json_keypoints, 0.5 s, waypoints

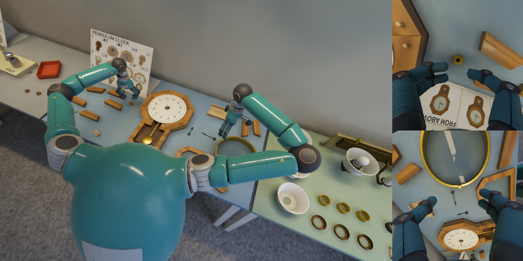R 351 -348 198, 0 1 -100, -85 53 0, 80, tips 0 -49 145, 12 48 146, -12 48 146. L 592 239 59, 0 0 -100, -10 99 0, 31, tips 0 25 130, 12 -23 130, -12 -24 130. Base. Camera -174 -200 907, 57 1 -82, 11 -99 7
{"right": {"points": [351.6, -348.4, 317.9, 393.9, -374.2, 197.7, 308.9, -321.0, 198.1], "thumb": [0.0, -49.2, 145.3], "index": [11.5, 48.2, 146.1], "middle": [-11.5, 48.1, 146.3]}, "left": {"points": [591.5, 239.3, 179.2, 589.4, 264.8, 59.2, 594.5, 213.8, 59.2], "thumb": [0.0, 24.9, 129.6], "index": [11.5, -23.4, 130.3], "middle": [-11.5, -23.5, 130.5]}, "base": [0.0, 0.0, 0.000]}

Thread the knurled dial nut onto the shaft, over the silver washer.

{"right": {"points": [351.7, -348.6, 317.9, 394.0, -374.3, 197.7, 309.1, -321.2, 198.1], "thumb": [0.0, -49.6, 145.3], "index": [11.5, 48.6, 146.1], "middle": [-11.5, 48.2, 146.4]}, "left": {"points": [591.3, 240.5, 117.2, 588.4, 266.9, -2.6, 594.9, 216.1, -2.9], "thumb": [0.0, 24.7, 128.9], "index": [11.5, -23.3, 130.1], "middle": [-11.5, -23.1, 130.2]}, "base": [0.1, -0.1, 0.000]}
